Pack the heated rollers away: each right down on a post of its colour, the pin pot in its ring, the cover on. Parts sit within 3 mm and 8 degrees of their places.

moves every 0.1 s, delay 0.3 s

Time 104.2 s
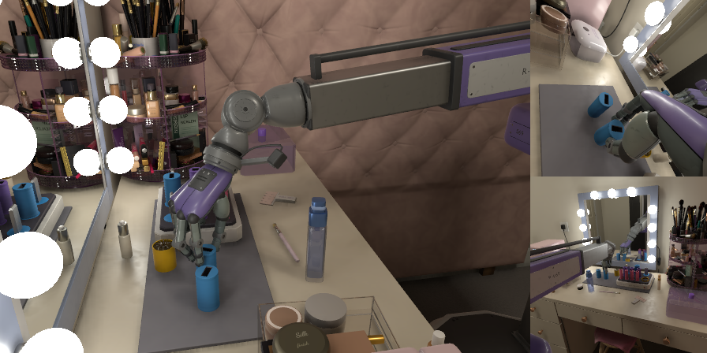C523 R476599396500600500436500423026t515526622i524567623m506567623r492531577l482532569e515546426

R501478502t502520493r500499496l501499496
R499465505500502500500r500499496l501500497
R497456509500504500500r500499496l501500497
R494451518500508500500t503520494r500499496
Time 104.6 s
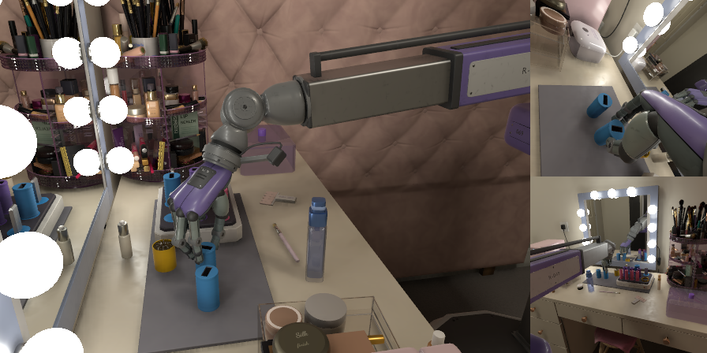C523 R476597396500600500436500423026t515526622i524567623m507566622r492529572l483530563e515543426

R491453527500512500500r500499496l500500498
R488464535500516500500t503522493i498485497m499490497r500500496l500501499
R485475541500518500500t503525491i498484496m499489496l500501499
R484486543500520500500
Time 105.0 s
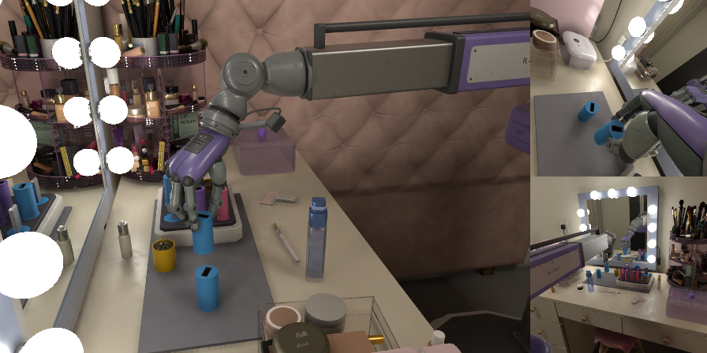C523 R474583399500600500432500427026t515526622i524567623m507567622r492528568l484530559e515532428

R484493544500520500500t504525491r500501498
R485496543500520501500r500501498
R485496544500520501500
R485496543501520501500
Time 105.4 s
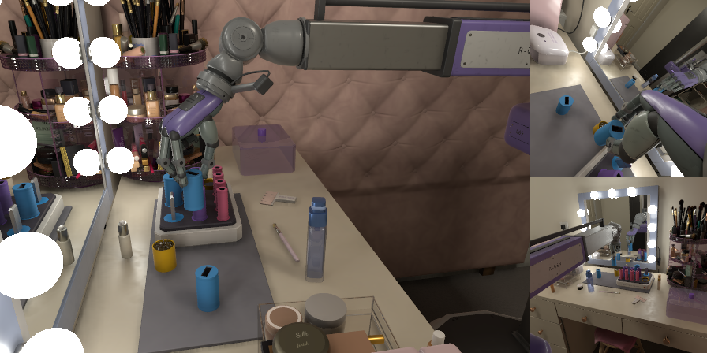C523 R468572416501600500415500447025t515526622i524567623m506566623r492528565l483531557e514523439

R484496543501520500500
R484496543501520500500
R484496543500520500500
R485496544500520500500
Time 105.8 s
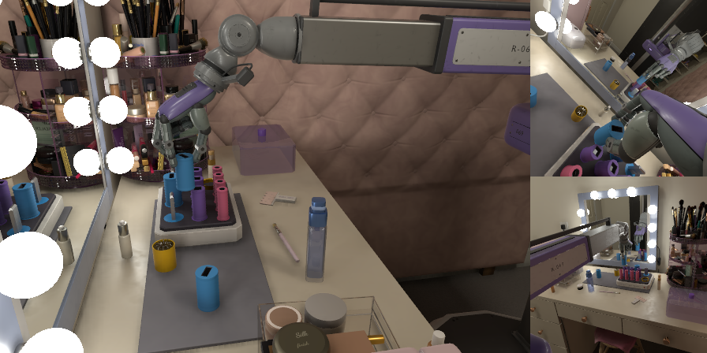C523 R462571432500600500404500472025t515526622i524567623m506566622r492529564l483531557e512522448

R485496542500519501500
R486498540501518501500
R487501536501517500500
R490505528501513500500
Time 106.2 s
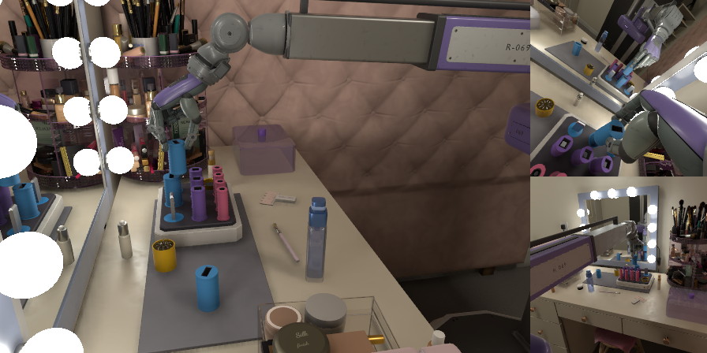C523 R456570447501600499400500495025t515526622i524567623m506566622r492529564l483531557e509521454

R494507519500509500500
R498506508
hold
hold
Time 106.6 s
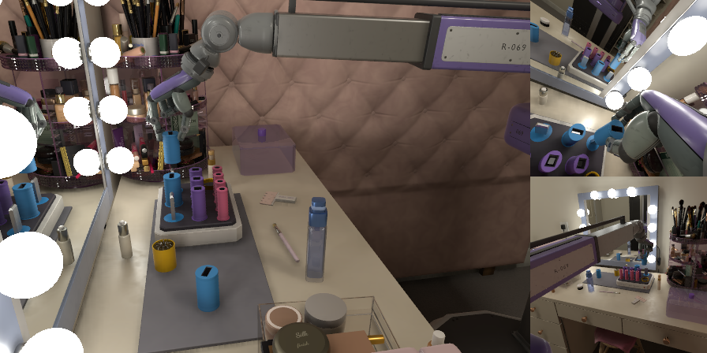C523 R451571461500600500401500517025t515526622i524567623m506566622r492529564l483531557e504522460

R501499501501500500500
hold
hold
hold
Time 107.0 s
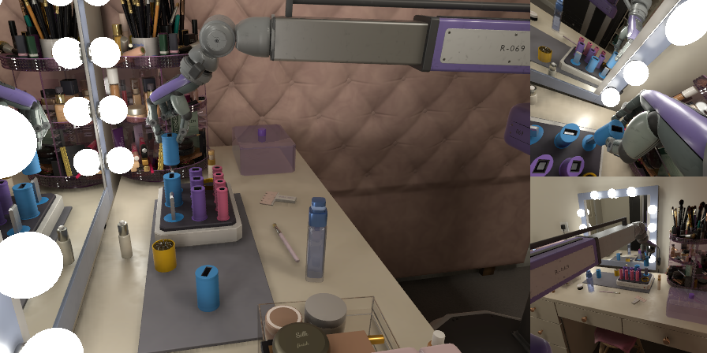C523 R450573463500600499402500521025t515526622i524567623m506566622r492529564l483531557e504523461

hold
hold
R501499499
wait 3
R501503500500501500500
